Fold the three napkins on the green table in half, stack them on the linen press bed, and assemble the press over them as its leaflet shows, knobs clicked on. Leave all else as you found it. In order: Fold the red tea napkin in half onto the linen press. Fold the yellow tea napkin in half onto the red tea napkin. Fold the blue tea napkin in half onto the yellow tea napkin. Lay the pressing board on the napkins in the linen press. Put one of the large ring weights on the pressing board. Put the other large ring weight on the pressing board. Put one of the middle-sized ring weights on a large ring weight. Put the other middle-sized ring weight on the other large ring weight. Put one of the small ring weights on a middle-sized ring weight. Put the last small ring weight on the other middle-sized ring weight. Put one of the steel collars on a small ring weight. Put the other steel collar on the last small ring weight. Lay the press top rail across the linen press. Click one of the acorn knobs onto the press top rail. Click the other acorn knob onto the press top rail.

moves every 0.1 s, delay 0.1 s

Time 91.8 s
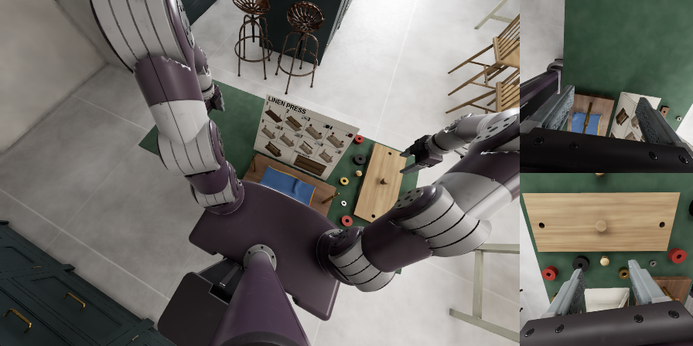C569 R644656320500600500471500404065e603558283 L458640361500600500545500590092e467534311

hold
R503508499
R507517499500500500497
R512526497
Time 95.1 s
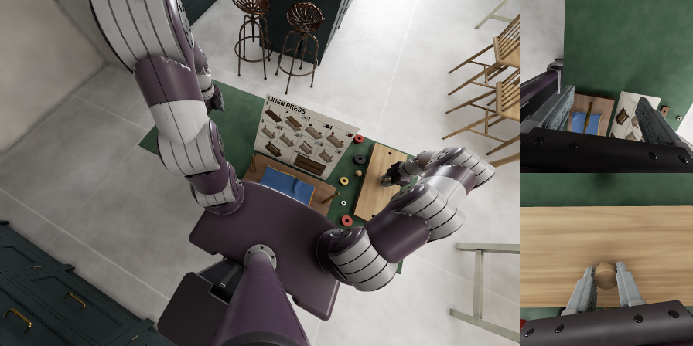C569 R655702317499600500471500404032e618595288 L457640361500600500545500590092e467534311

R497465497500500499500
R495466494
R494469492
R492472489
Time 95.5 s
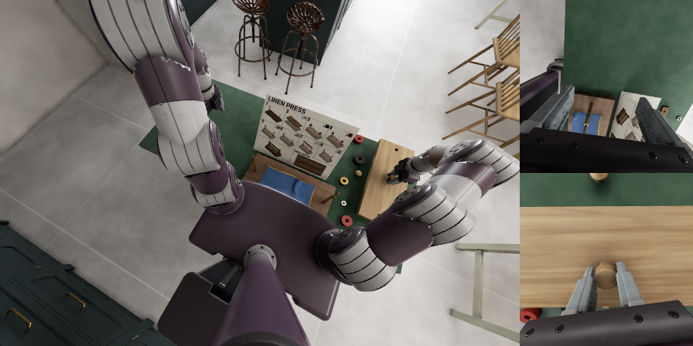C569 R654690316500600500471500404032e616584287 L457640361500600500545500590092e467534311

R492473488
R490474487
R490475486
R490475486
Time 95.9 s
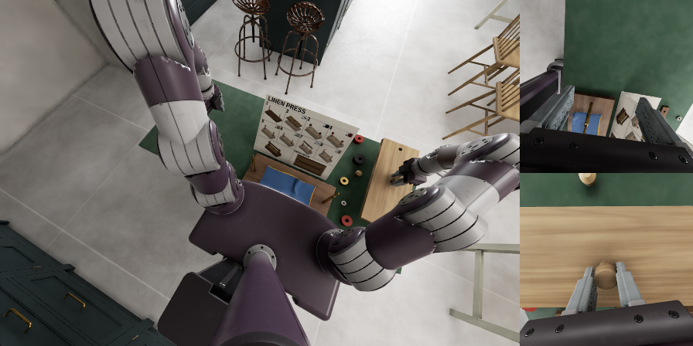C569 R651681311500600500471500404032e613574283 L457640361500600500545500590092e467534311

R492480488
R494485492
R496490496
hold
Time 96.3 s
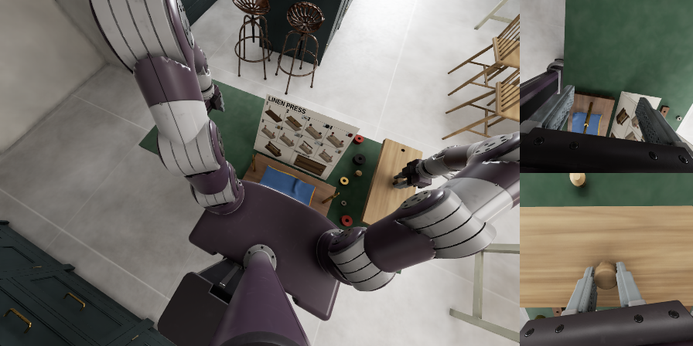C569 R648675307500600500471500404032e611567280 L457640361500600500545500590092e467534312

R499495499
hold
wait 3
R498494500
hold
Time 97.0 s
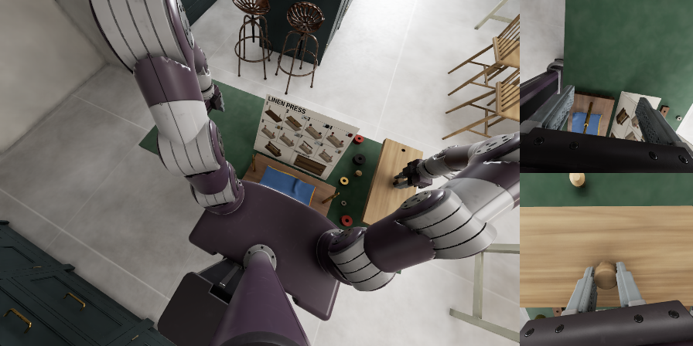C569 R648675307500600500471500404032e610566280 L457640361500600500545500590092e467534312

hold
hold
R495490494500497499500
R491484488500495499500
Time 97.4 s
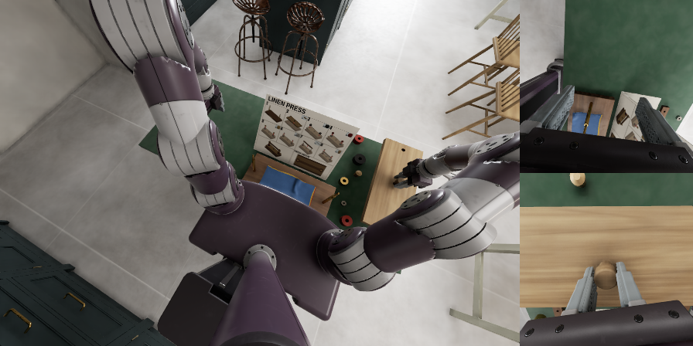C569 R648675307500600500471500404032e610566280 L457640361500600500545500590092e467534311

R487478481500493500500
R483474477499492501500
R482472476499491501500
R483472476500491500500
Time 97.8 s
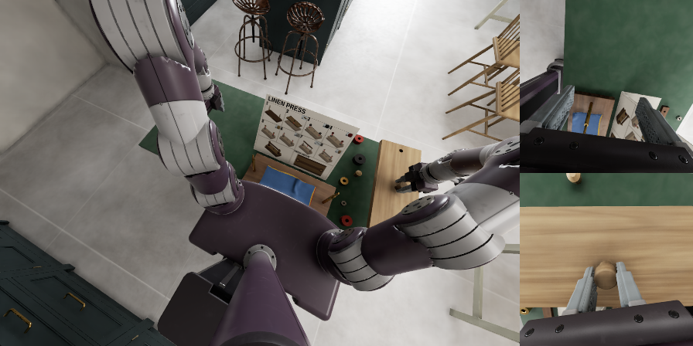C569 R642667300500600500483500401032e606558275 L457640361500600500545500590092e467534312

R483472476500491500500
R483473476499492500500
R481473476499491500500
R480474477499490500500
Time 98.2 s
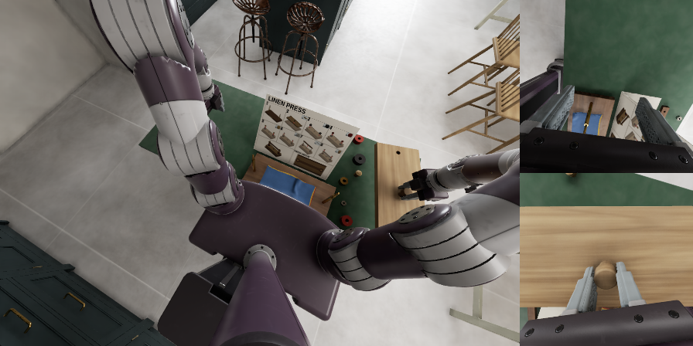C569 R636658290501600500497500400032e599548268 L458640361500600500545500590092e467534312

R477476481499490501500
R475480486500490501500
R475485492500490500500
R476488496500489500500
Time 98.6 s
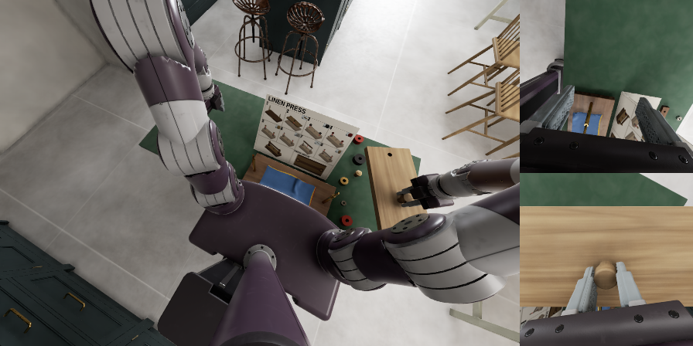C569 R627650283500600501513500401032e589540261 L458640361500600500545500590092e467534312

R475491499499489500500
R473493501499489500500
R472495503500489500500
R472495504500489501500
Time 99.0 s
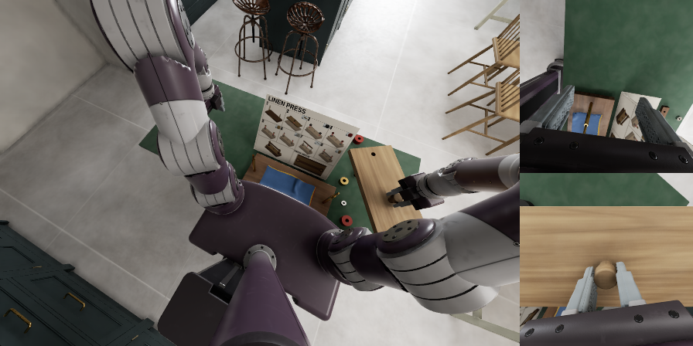C569 R616648284501600500529499404032e582537259 L458640361500600500545500590092e467534312

R472495504500490501500
R472496505500489500500
R472496505500489500500
R472496505500489500500
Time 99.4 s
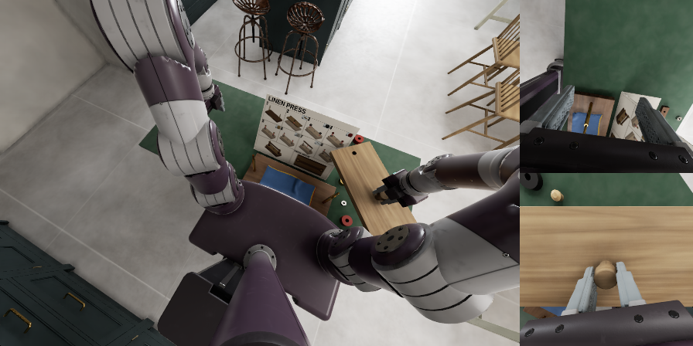C569 R605648286501600500545500411032e576535258 L458640361500600500545500590092e467534312

R473495506500489500500
R474496507500489500500
R474496507500489501500
R475496508500489501500
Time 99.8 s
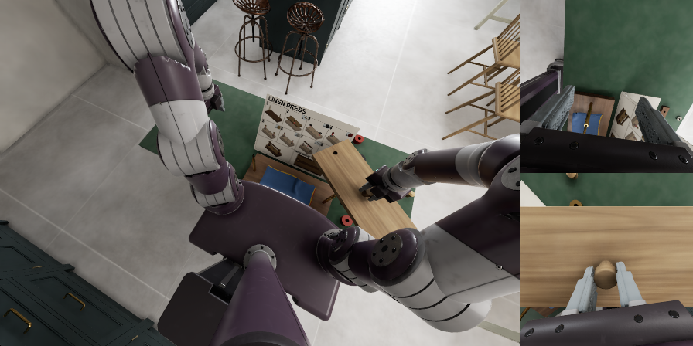C569 R594648289501600500559499419032e570534258 L458640361500600500545500590092e468534312

R475496508500489500500
R475496509500490500500
R475496509501490500500
R476496510501489500500
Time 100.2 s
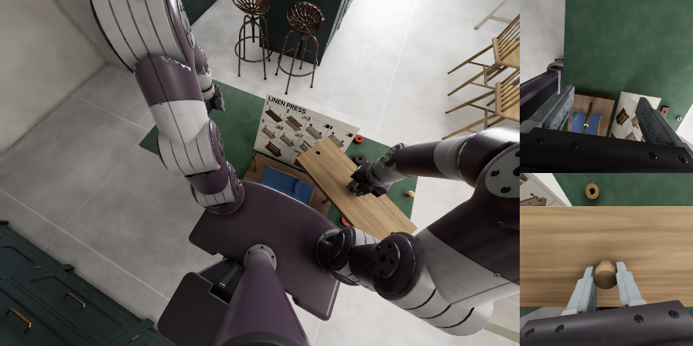C569 R584648293500600499571499430032e566533258 L458640361500600500545500590092e468534312

R476496510500488500500
R476496510500489500500
R474497511501490501500
R472497511501491501500
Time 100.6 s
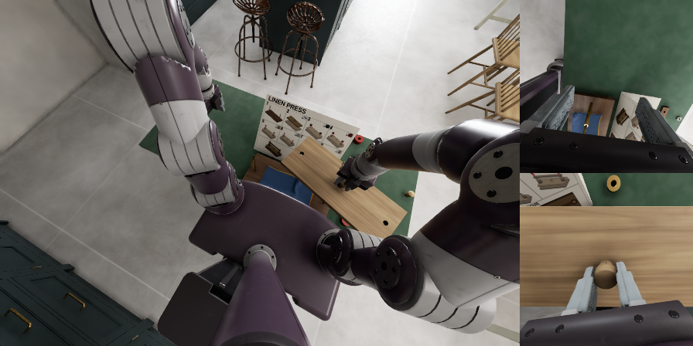C569 R574648297501600500582499443032e563533260 L458640361500600500545500590092e468534312

R469497512500491500500
R467497513500492500500
R465497513501492501500
R465497513501492501500
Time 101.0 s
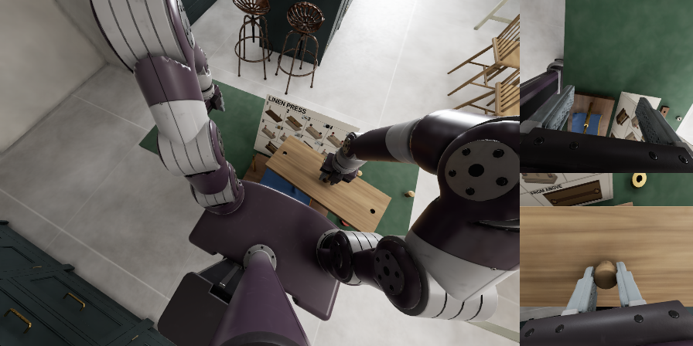C569 R561648303501600499589499454032e559534263 L458640361500600500545500590092e468534312

R466497513500492500500
R466497513500492500500
R465497513501492501500
R466497512501493501500
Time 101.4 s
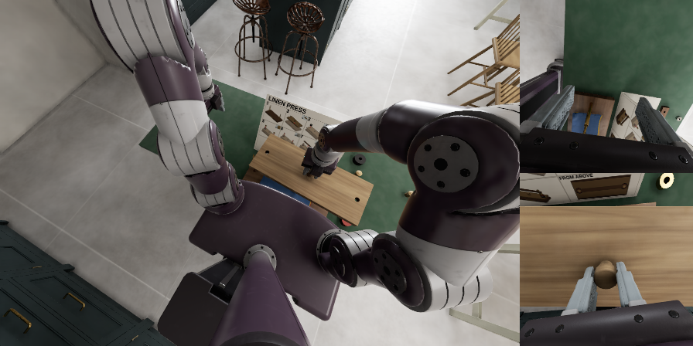C569 R547649308501600499594499465032e554535268 L458640361500600500545500590092e468534312

R473497510501494501500
R481497507500496501500
R491496503
R498496500
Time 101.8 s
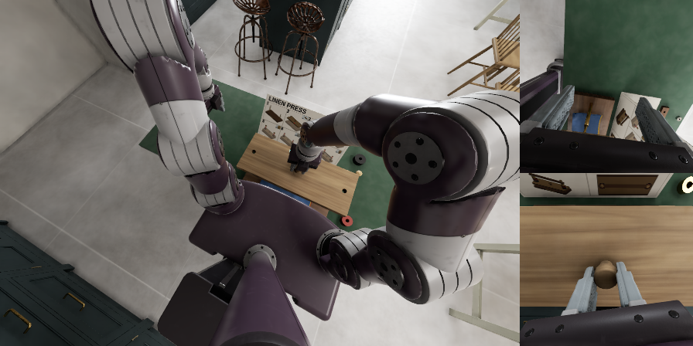C569 R537649312500600499596499473032e549537271 L458640361500600500545500590092e468534312

R500496499501500500500
hold
hold
hold
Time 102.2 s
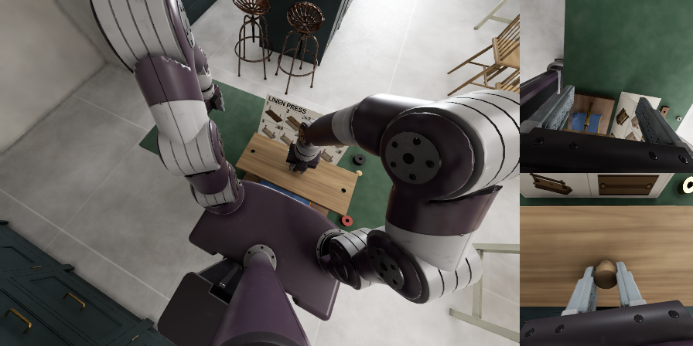C569 R536649312500600500596499473032e548537272 L458640361500600500545500590092e468534312

hold
R502496499
R503497498
hold
hold
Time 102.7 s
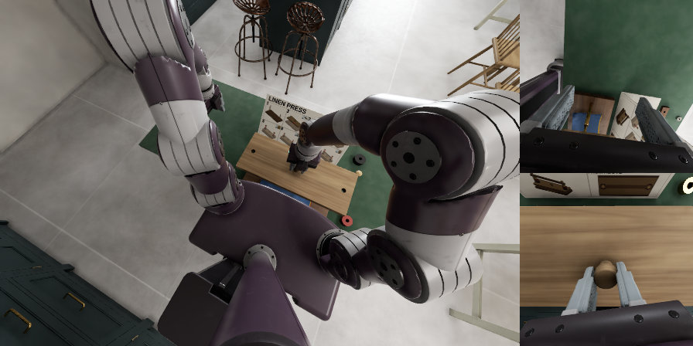C569 R537649313500600500596500473032e549537272 L458640361500600500545500590092e468534312

hold
hold
R500499498
R500501498
R501502497
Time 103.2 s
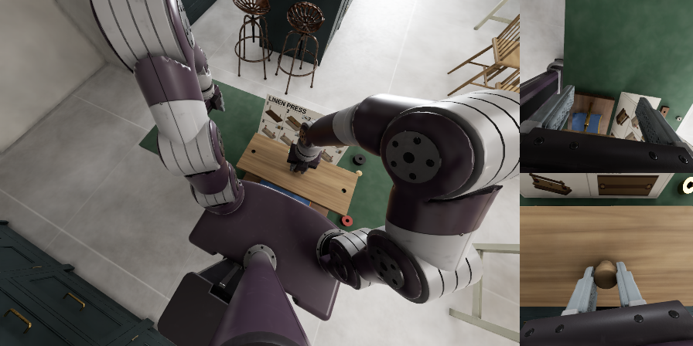C569 R537650312500600500596500473032e549538272 L458640361500600500545500590092e468534312

R501502498
R500502498
R500502498
R500501498
